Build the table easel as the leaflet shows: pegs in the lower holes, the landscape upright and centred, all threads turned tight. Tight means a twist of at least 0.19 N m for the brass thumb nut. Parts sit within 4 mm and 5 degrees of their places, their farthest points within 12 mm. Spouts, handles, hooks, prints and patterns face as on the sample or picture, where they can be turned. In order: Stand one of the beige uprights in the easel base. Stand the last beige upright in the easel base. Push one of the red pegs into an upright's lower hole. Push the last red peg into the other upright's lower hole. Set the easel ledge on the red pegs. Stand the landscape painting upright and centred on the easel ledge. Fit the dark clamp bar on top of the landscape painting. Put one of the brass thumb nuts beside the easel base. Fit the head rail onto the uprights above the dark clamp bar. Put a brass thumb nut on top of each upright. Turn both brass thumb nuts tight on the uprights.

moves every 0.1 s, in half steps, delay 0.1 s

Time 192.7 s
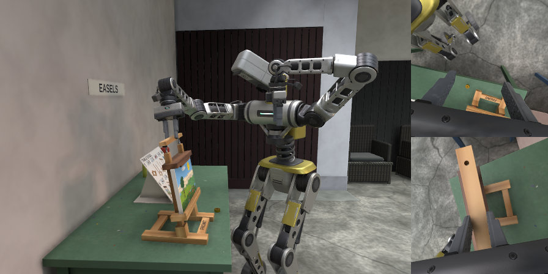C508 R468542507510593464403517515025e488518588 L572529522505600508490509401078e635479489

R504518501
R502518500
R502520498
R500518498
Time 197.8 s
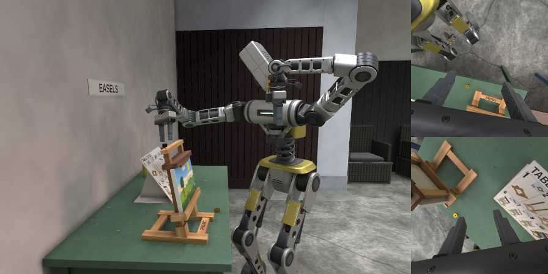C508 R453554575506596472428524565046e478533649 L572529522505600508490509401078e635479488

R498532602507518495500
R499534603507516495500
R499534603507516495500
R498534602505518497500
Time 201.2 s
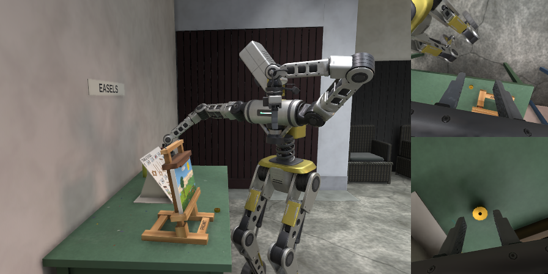C508 R440624682500600500528500596046e497525684 L567536524505600507474508404048e628480487

R500534500 L447580518502550506500e429516489
R498522501 L445584519500552507500e422518494
R500512500500500500460 L445582519499554506500e419524496
R501504502500500500460 L445582519499554506500e416530498
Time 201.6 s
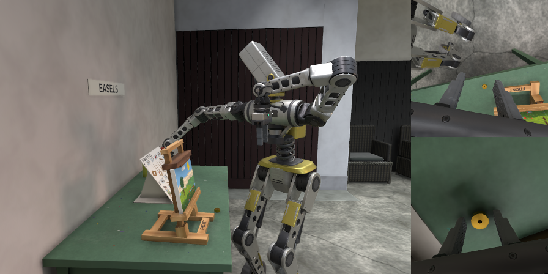C508 R439629683500600500528500596025e495529683 L556554528504600506438507421048e611484485

R500502500500500500475 L445584519501552504500e418536502
L443584520501552504500e419540506
L442584519499554506500
L442582519499554506500
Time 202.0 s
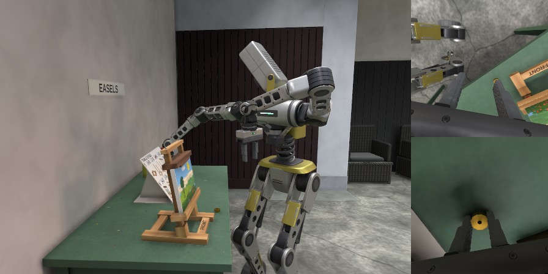C508 R440629683500600500528500596025e495529683 L543573533503600504412505452048e593493486

L445584519499554506500
R502496499 L445584519499552506500e435554522
R500486500 L444582518499552506500e438556527
R498466504500498500500 L444582518498554504500e440556533
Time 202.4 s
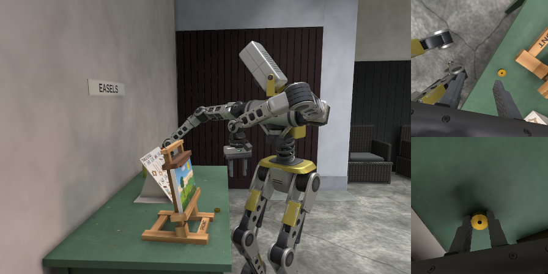C508 R440628683500600501528499596025e496528683 L531591537502600503400502491048e578506491

R496446508 L444584518500554503500e443558538
R496426512502494496500 L444584518500552503500e451566537
R498410514504492495500 L447580518498552504500e456568538
R503404505504490495500 L453572516498546504500e463558541
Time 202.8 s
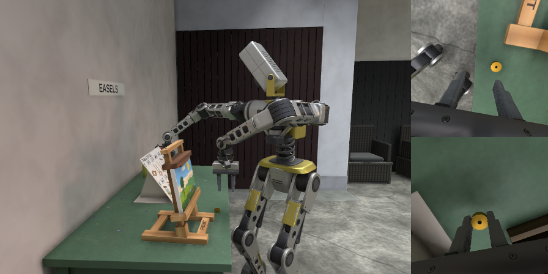C508 R439610685502600503524497597025e499520687 L518611542501600501407501536048e566520500

R512406489503486493500 L459560512498538504500e471546538
R522416465500486493500 L470542506500526503500
R531426444498488494500 L482524503500516503500
R540440425497490495500 L493510500
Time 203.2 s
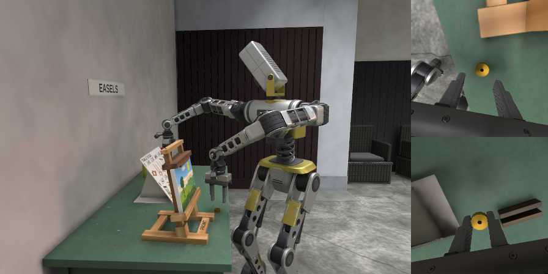C508 R443594678506600503515496599025e505512691 L513619543500600500414500552048e562528506

R545456414497490495500 L498502501
R545468407496490498500 L500500500500500500500
R547474403496492498500
R548478402496492498500
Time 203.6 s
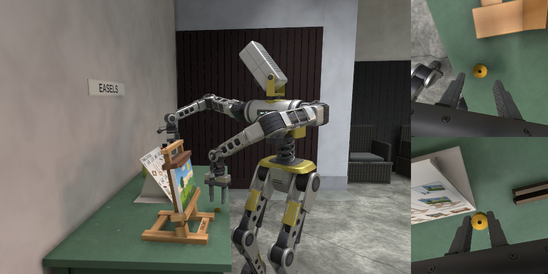C508 R455585656507600501507498600025e508508692 L512620543500600500415500552048e562528506

R547482403494492499500
R546484402494492499500e487520495
R546484402494492499500e483526493
R548484402496492501500
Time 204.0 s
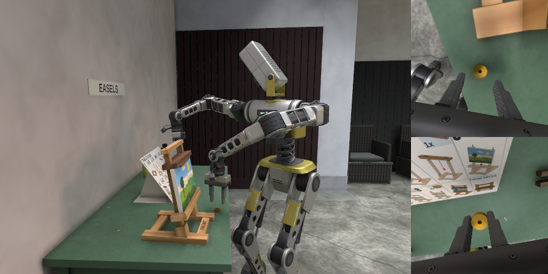C508 R463582637507600499501501600025e505511691 L512620543500600500415500552048e562528506

R547484403497492502500
R544482403497490502500
R544482403498490501500
R545480404498490501500
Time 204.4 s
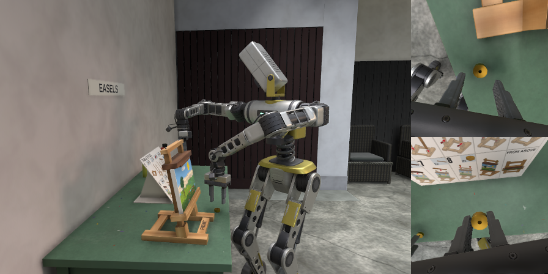C508 R474578616506600498494503600025e496521684 L512620543500600500415500552048e562528506

R545476404500490503500e443558430
R543470406501488504500
R540466408502486506500
R538466419501486504500e455532402
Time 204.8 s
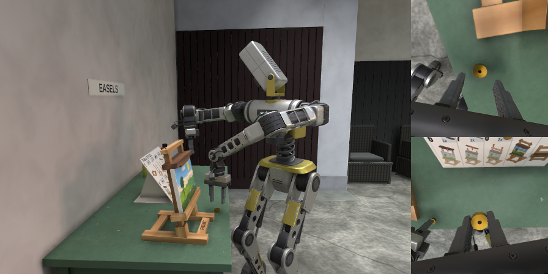C508 R483572595503600499485502599025e484534666 L512620543500600500415500552048e562528506

R530468432502488503500e464506418
R521476453502492503500e476492441
R512484472501496502500e486488463
R506492488500498500500
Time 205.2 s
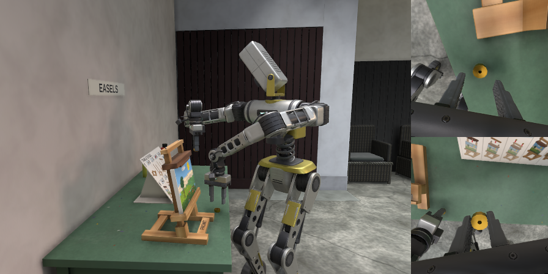C508 R488566584500600500479500598025e478534652 L512620543500600500415500552048e562528506

hold
hold
hold
R506494498500496500500 L499504498
R515482497500488500500e496486491 L498510497
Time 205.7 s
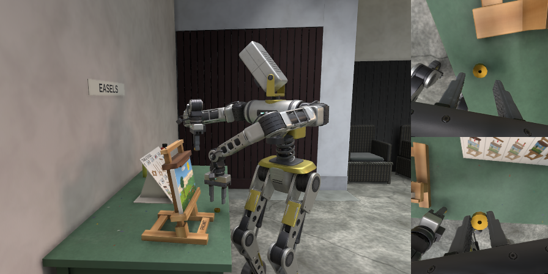C508 R489565583500600500476500597025e478533651 L512620543500600500415500552048e562528506

R529464492498478501500e492468486 L498520497
R541448488496468501500e491454487 L498530497
R554434486494458499500e491440477 L498534497
R561428486497454500500e492432469 L499534498e500512507
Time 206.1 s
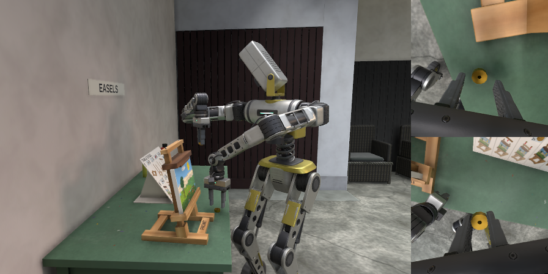C508 R497555581500600497455502589025e476524647 L512626543500600500415500552048e561532507

R558434488500460500500e495430462 L499526498e497518507
R549444490504470499500e499436464 L500514500500500500460
R534460493504480499500e502452472 L500506500500500500460
R522478497504490499500e503468480 L500502500500500500464
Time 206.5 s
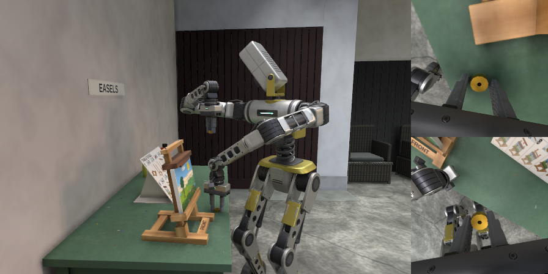C508 R508543579500600499435500576025e476510640 L512629542500600500415500552025e561535508

R509490499502496499500
hold
hold
hold
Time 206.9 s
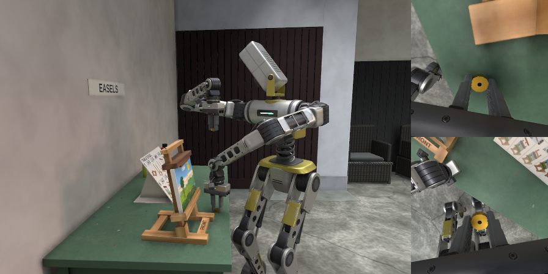C508 R509542579500600500434500575025e476508639 L512629542500600500415500552025e561535508

L500498500
L500492500
L502478499500496500500
L507462495500490500500
L516442491500476500500
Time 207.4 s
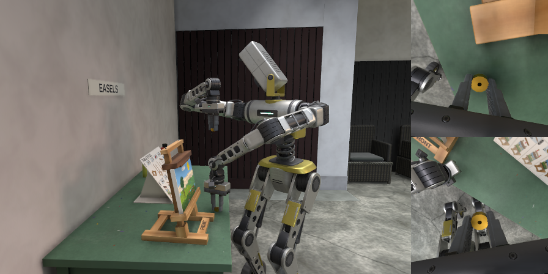C508 R509542579500600500434500575025e476509639 L512626542500600500414500550025e562532506

R502500499 L525428487500460500500
Re500498497 L538418481499444498500e528432460
L547414477500432497500e536424460
L550412474500424497500
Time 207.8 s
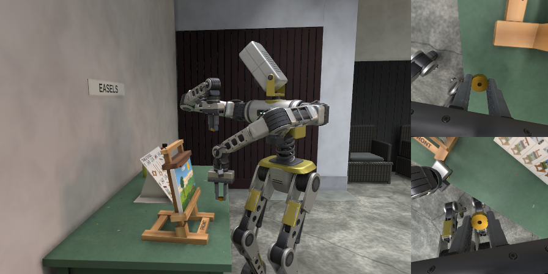C508 R509542579500600500434500575025e476509639 L519610539500600500402500518025e568517498

L552412473500422497500
R500498500 L552412473499422498500
L552414476499422498500e560430470
L550412474500422500500e565434474
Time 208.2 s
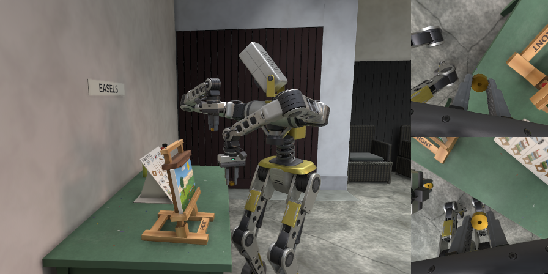C508 R509542579500600500434500575025e476509639 L530591533500600500408500461025e581503490

L552412473502422499500e571440476
L552414473500422497500e573442485
L550412474500422497500e575442491
L552412476500422497500e580446495
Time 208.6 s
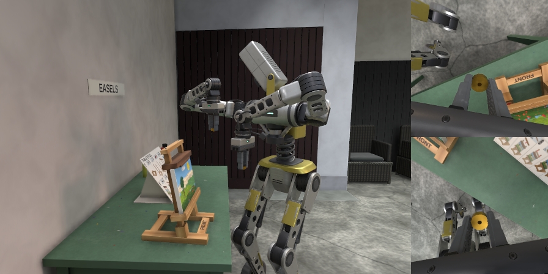C508 R509542579500600500434500575025e476508639 L541572528500600500445500416025e597489486

L552412473499422498500e583452500
R500500500501500502500 L552412473499422498500e586458503
L550412474502422499500e586464508
L550412474502422499500e584468512
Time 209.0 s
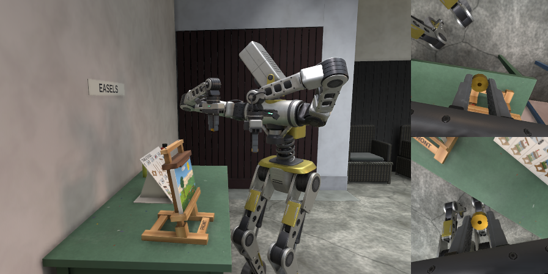C508 R509542579500600501434500575025e476508639 L553552522500600500501500400025e616480487

L550414474500424497500e579474515
L544422476499430498500
L537434479499442498500
L527454486499460498500
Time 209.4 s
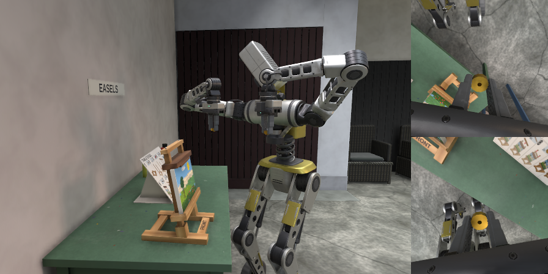C508 R509542579500600501434499575025e476508639 L563534517500600500553500415025e631476490

L516472491500476500500
L507488495500488500500
hold
hold
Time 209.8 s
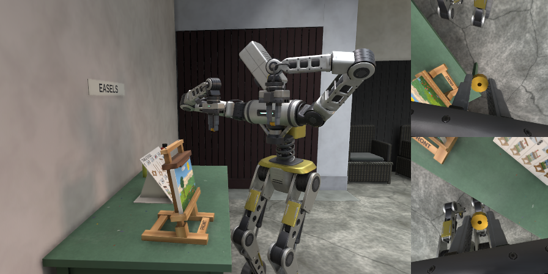C508 R509542579500600501434499575025e476508639 L566529515500600500566500425025e634475491

hold
hold
B497500503
B488500511
B474500523
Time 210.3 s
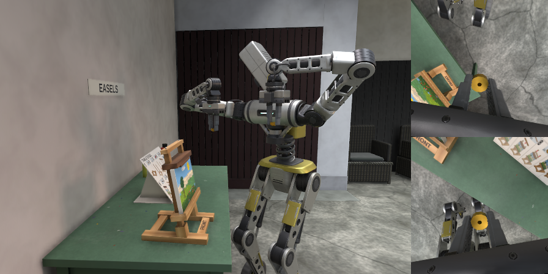C508 R511542579500600501433500574025e477508638 L568529516500600500567500426025e637475493

B461499534
B451498543
L503498501 B444497550
R502500499 B440497554
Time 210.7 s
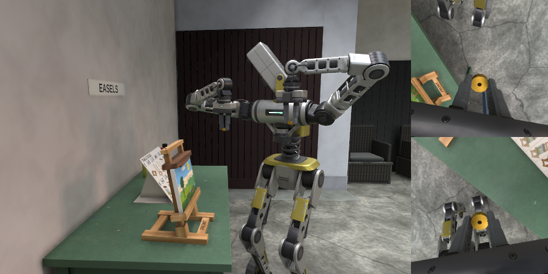C508 R528542583500600501424499565025e487508637 L593529528500600500576500435025e664476513

B439497554
B441497552
R498500501 B447497547
B456498540
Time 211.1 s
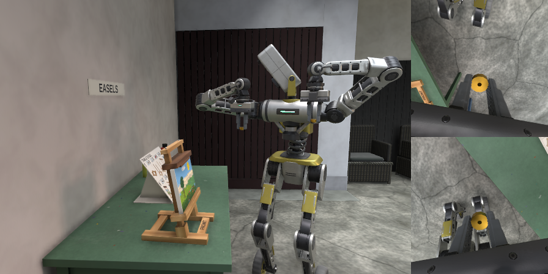C508 R552542592499600500414499551025e500508638 L625529549500600500586500449025e695476544

L497500499 B468499530
R498500499 B480500518
B494500508
B507500508
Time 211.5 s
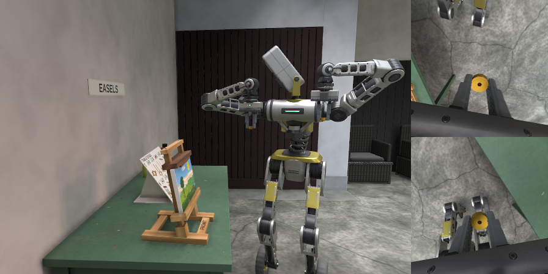C508 R558541595499600500412499547025e505508639 L633529556500600500588500453025e705476557

B521500519
B533501533
B543502545
B551503554
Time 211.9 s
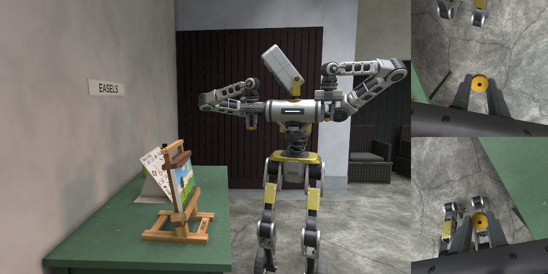C508 R556542577500600500408500538025e500508616 L635529544500600500592500461025e707475552

B558503560
B562504564
B563504566
L502500500 B561504565
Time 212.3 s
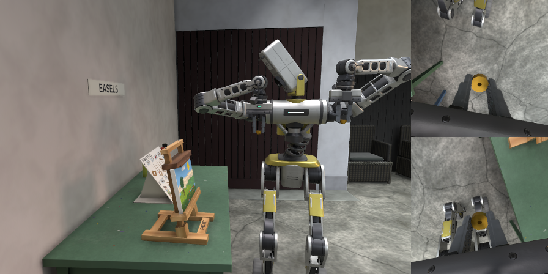C508 R560542539500600500402500520025e498508567 L644529522500600500598500480025e713476544

R502500500 B556503560
B549503552
B541502543
B530501532
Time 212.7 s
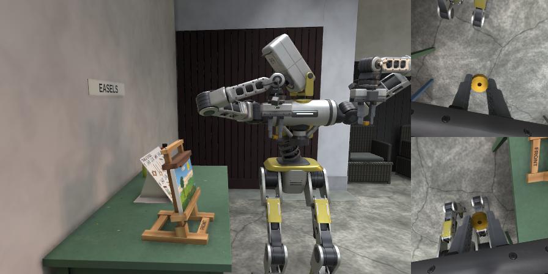C508 R570542508499600501400499504025e504508525 L655529505500600500600500496025e720476538

B518500519
R497498505 L497498503
B501500495
B501500488
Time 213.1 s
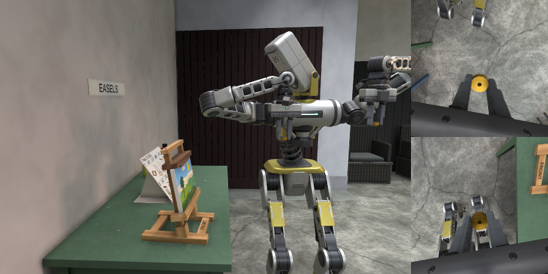C508 R572542503499600500400499501025e505508518 L657529502500600500600500499025e721475536

B505500482
B508500476
B510500470
B511499464
